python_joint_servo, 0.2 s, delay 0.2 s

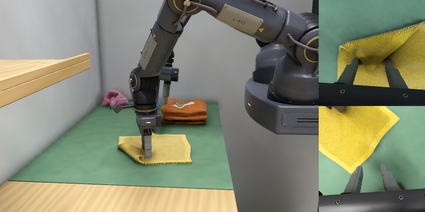R joints -23 47 -12 103 -9 27 -33, 475 -67 911, 10 14 -98, 82 -58 0, 35. L joints 9 64 17 92 -60 41 67, 495 138 801, 0 0 -100, 29 -96 0, 52. Torso joints 586. Base. Camera 332 1102 1192, 12 -96 -25, -99 -12 -2
right.servo_j([-0.393, 0.829, -0.206, 1.806, -0.157, 0.471, -0.577])
right.gripper.move(0.035)
left.servo_j([0.157, 1.120, 0.288, 1.607, -1.041, 0.722, 1.167])
left.gripper.move(0.052)
torso.move(0.586)
base.move(0.000, 0.000, 0.000)

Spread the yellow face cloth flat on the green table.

left.servo_j([0.156, 1.125, 0.286, 1.605, -1.042, 0.719, 1.169])
left.gripper.move(0.043)
